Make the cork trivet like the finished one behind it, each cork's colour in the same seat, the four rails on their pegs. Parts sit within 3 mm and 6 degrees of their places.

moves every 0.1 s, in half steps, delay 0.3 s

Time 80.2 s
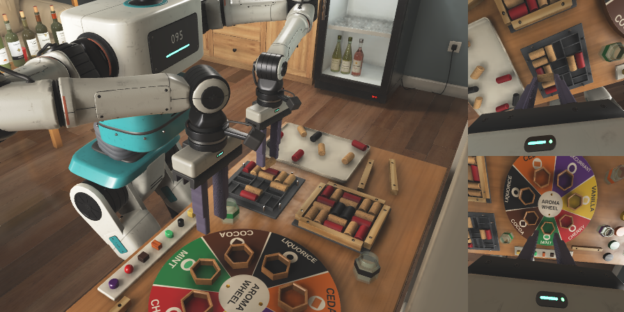C533 R482627388500600500441500419040e411555364 L513652473500600500432500426044e542565539

L469508475498490501500
L487504487
hold
hold
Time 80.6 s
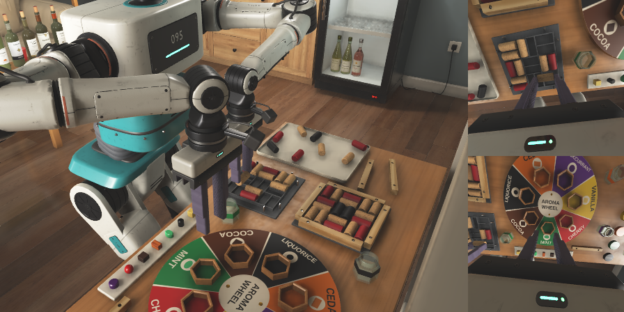C533 R482628388500600500441500419040e411555364 L497654460500600500446501416044e537567520

hold
L501510502
L503522501
L502524499
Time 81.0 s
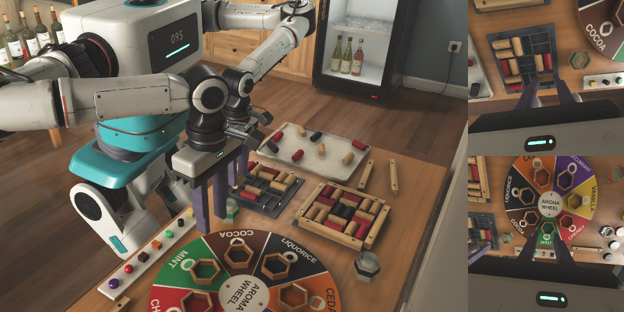C533 R482627388500600500441500419040e411555364 L495655458500600500448500415044e536568518

L500522500
L501524502
L500524500
L500524500
